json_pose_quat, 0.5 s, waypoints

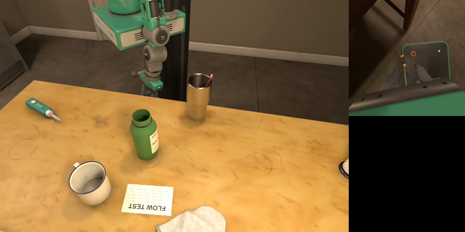R 110 236 614, 16 -13 -98, 12 -98 15, 54. Camera 410 950 1300, -37 -59 -72, -84 54 -1
{"arm": {"position": [0.110, 0.236, 0.614], "rotation": [0.070, 0.992, 0.068, 0.074], "gripper": 0.054}}

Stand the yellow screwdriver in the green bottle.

{"arm": {"position": [0.137, 0.217, 0.483], "rotation": [0.065, 0.993, 0.067, 0.074]}}
